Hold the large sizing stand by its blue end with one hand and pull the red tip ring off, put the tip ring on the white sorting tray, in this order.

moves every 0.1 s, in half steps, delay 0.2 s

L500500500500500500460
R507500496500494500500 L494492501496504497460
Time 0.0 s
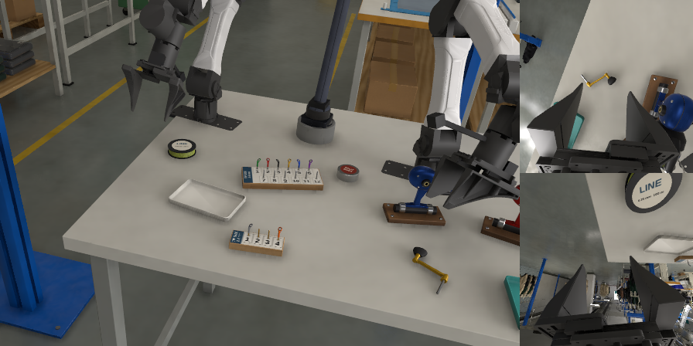C532 R447629510476577441597516482075 L588630436460588473494527596075

R516498492501484497500 L484478504493510495460
R531496486501472497500 L467460511486518487466
R545496479502458495500 L449446523479526482500
R558496472502446495500 L430444539474534477500
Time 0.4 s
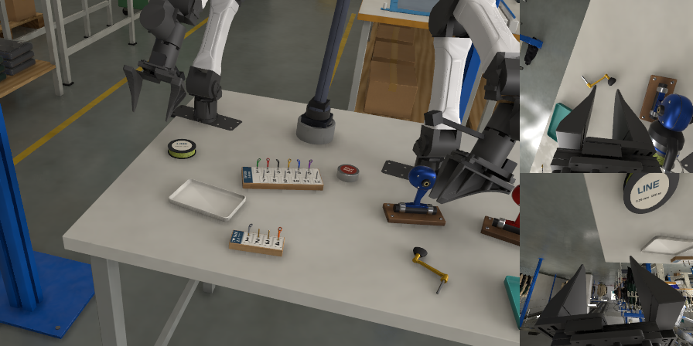C532 R450629509482577439598515490075 L586627437461588472499530595016

R566498467501436493500 L419448556471538475500
R570502465501432493500 L414458572469542471500
R574506464500430491500 L414470586466542470500
R574510464503430492500 L415482592466542470500
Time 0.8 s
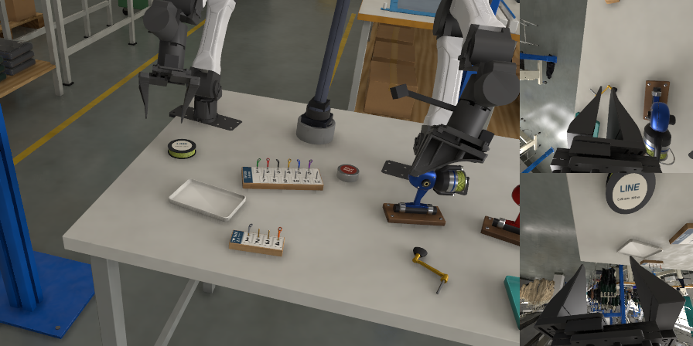C532 R460629504506578438596512524075 L573619445467588466526543586016

R574512464503430492500 L418494597467542472500
R574516465503430492500 L422508600468540469500
R573518466500428491500 L424516601470540468500
R573522471502428490500 L426522600467540468500
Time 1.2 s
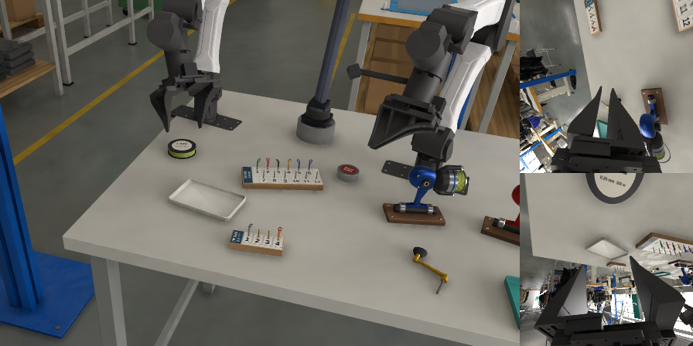C532 R473631497534578448579507561075 L557616461470585456554553565016

R572524473502430490500 L427524597468540469500
R573530475503430492500 L421526598468542469500
R570534479503430492500 L416530598468542469500
R566536483503432492500 L413540597468544469500
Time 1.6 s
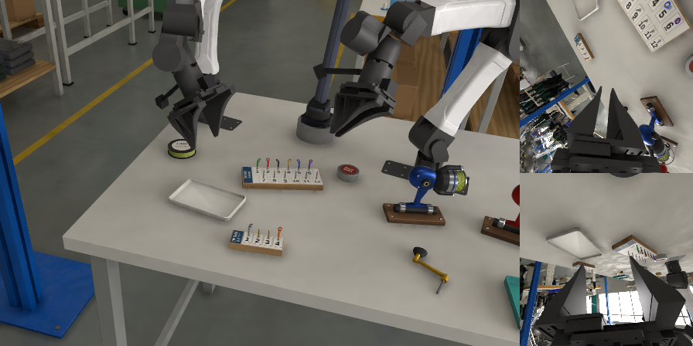C532 R485636492557576468547503588075 L544620478474581447577551538016

R556536486501438493500 L415550597468544469500
R546532489501448493500 L424556583470540473500
R537528492502458495500 L425556569473538474500
R528522497502468495500 L436552550477534478500
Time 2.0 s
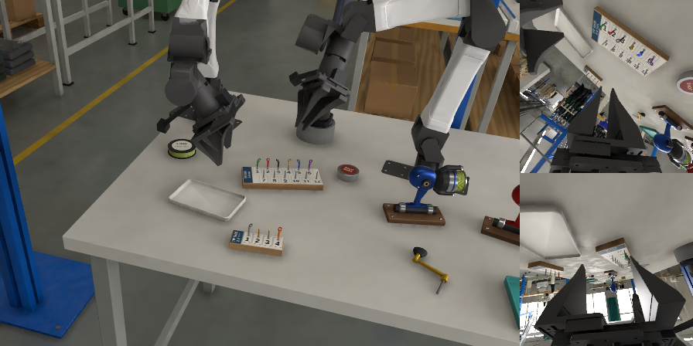C532 R495642490567573492511501599075 L530628494472574439591540507016

R520516499501478497500 L445548533481528481500
R513512500501486497500 L459540517485520485500
L470530507488514490500
L481518503493510495500
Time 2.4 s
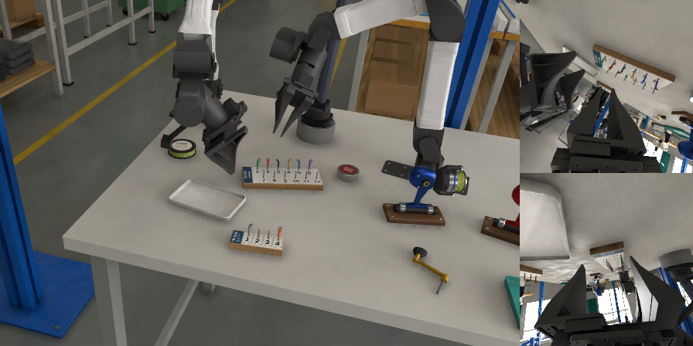C532 R498645489569572503496500600075 L520636500470570435595529487016

hold
L494502501
hold
hold
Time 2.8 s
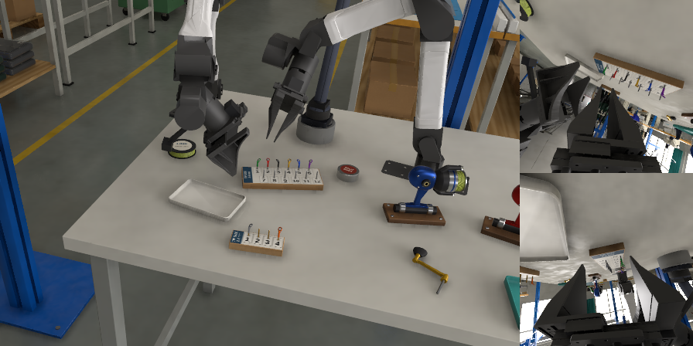C532 R498645489569572503495500600075 L518638501469569434595526483016

R507502501498498496500 L501508502497500499500
R514506501497500495500 L504518500495500496500
R521514505498500492500 L507526496495498496500
R523520506498500492500 L504532491495498496500
R522516504 L501530488497498495500
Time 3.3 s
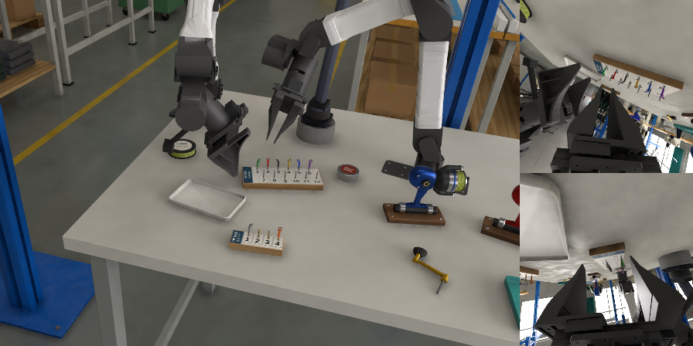C532 R500647489571570503495501600075 L519640500470568433595525482016

R519512501 L496526488
R513508502 L498518488
R508504503
hold
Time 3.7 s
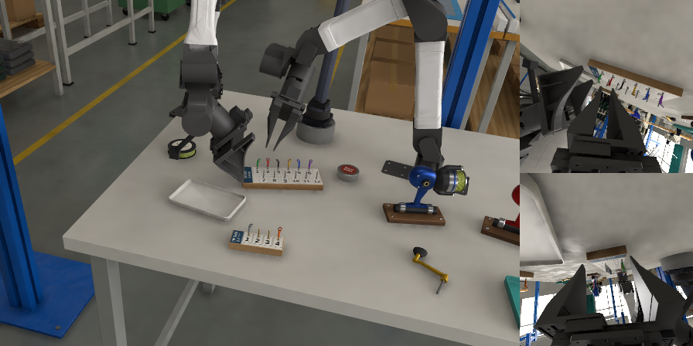C532 R503649490572569502495502600075 L518644499472568432596523483016

hold
hold
R508502503
R512506505
R514510504
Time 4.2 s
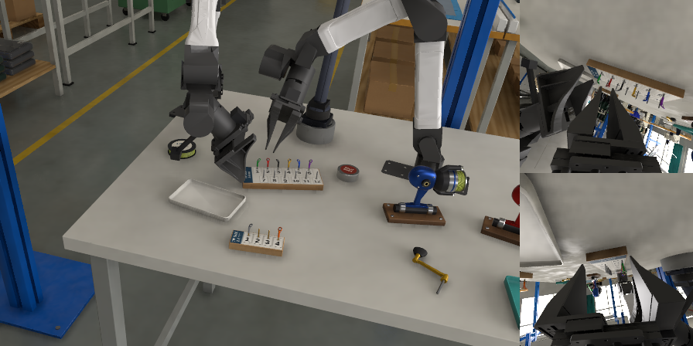C532 R504650490572569502495502600075 L518644498472568432596523483016

R515510503
R516512501
R517514502
R514514501
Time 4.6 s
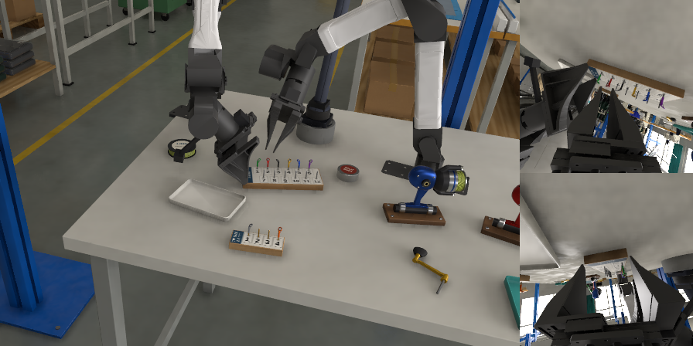C532 R506651490572569502495502600075 L518644498472568432596523483016

R510512502
hold
hold
hold
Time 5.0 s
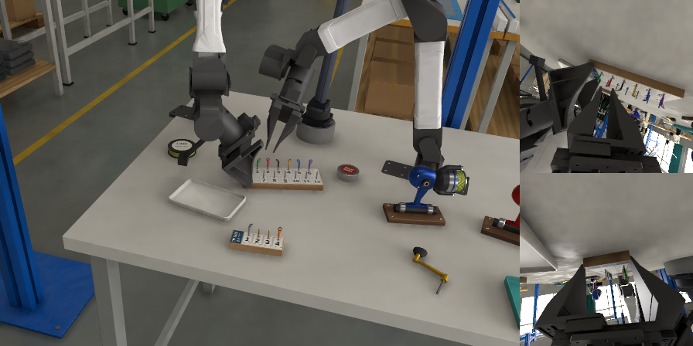C532 R507653490573569502495503600075 L518644498472568432596523483016

R502504504502500499485
hold
R505504504
hold
R498510505503500501500
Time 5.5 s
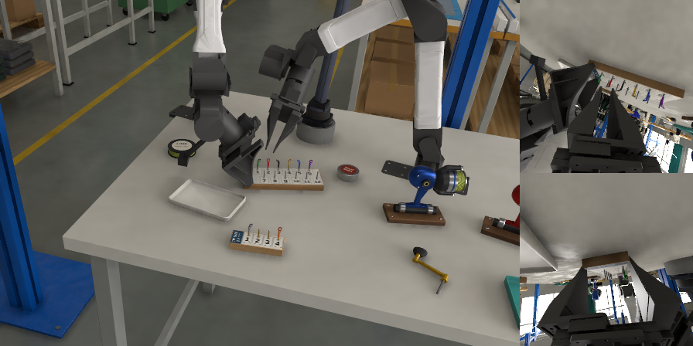C532 R507653490572569502495503600069 L518644498472568432596523483016

R491518509504500507500
R487524514506500511500
R482532516507502514500
R481534519508500516500
R479534520
hold
R481534519
hold
L502508495500500500500
L501510488500498500500
L500514482502498499500
L495518478
L492522477502498499500
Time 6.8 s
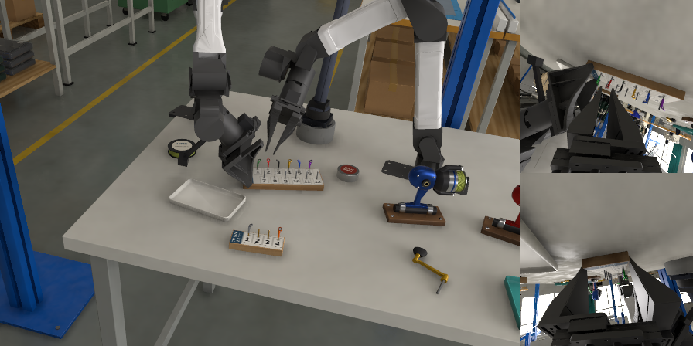C532 R507653490572569502495503600069 L518646497472568432596523484016

L491522478
L493520483
L497518486
hold
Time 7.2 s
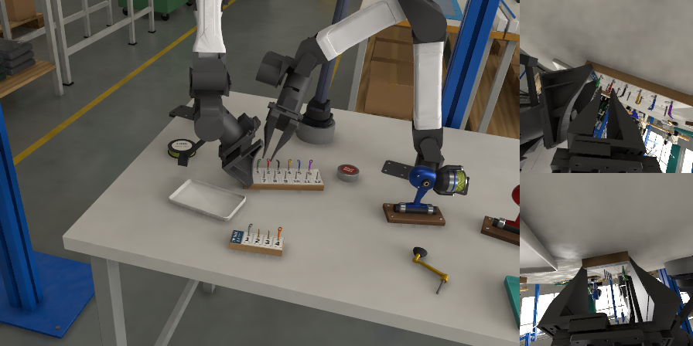C532 R507653490572569502495503600069 L517649493473568432596523485016

hold
L501506497
L501506497500500500495
hold
